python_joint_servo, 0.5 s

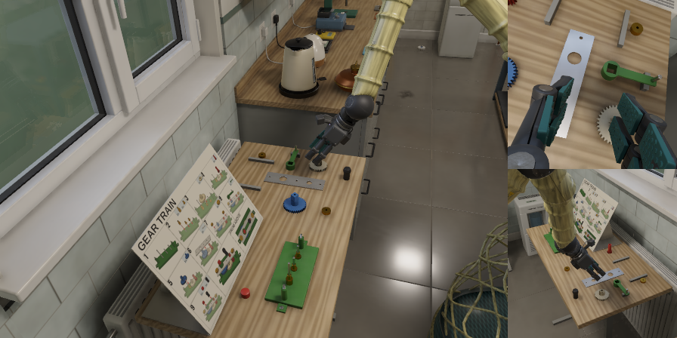R joints 139 26 12 123 -125 -35 -58, 726 -298 103, 53 -16 -83, -31 -95 -1, 54. Torso joints 617. Camera 874 882 924, 5 -80 -60, -100 -1 -6
arm.servo_j([2.422, 0.460, 0.217, 2.153, -2.186, -0.610, -1.008])
arm.gripper.move(0.054)
torso.move(0.617)

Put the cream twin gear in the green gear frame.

arm.servo_j([2.421, 0.549, 0.152, 2.162, -2.285, -0.611, -1.015])
